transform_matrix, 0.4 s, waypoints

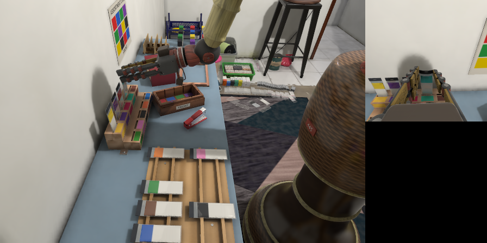R 794 -165 169, 96 -2 -27, -2 -100 -1, 40. Camera 611 536 553, -1 -76 -65, -100 1 0
matrix: 0.268 -0.021 0.963 0.794 -0.013 -1.000 -0.018 -0.165 0.963 -0.008 -0.268 0.169; gripper: 0.040

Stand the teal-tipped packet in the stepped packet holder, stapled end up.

matrix: 0.269 -0.021 0.963 0.795 -0.013 -1.000 -0.018 -0.165 0.963 -0.008 -0.269 0.150; gripper: 0.039
